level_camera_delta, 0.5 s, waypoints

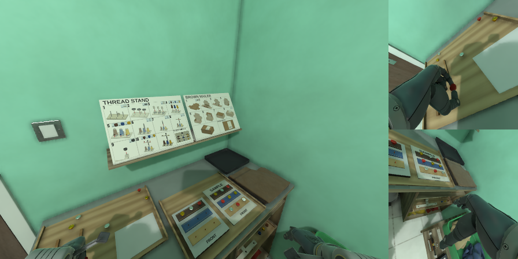R 329 529 256, 4 100 5, 21 -6 98, 96, tips 15 -12 123, 21 106 124, 4 106 125, -13 107 122, -28 104 102. L -378 581 263, 0 100 0, 59 0 -81, 6, tips 18 -32 106, 18 -61 108, 7 -44 66, -10 -41 59, -21 -40 53. Base. Camera 636, 0 33 94, 100 0 0

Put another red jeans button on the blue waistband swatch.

R500500500 L610496548501528500497t500498499i500504498m500499498r499498498l500499499 B500500500
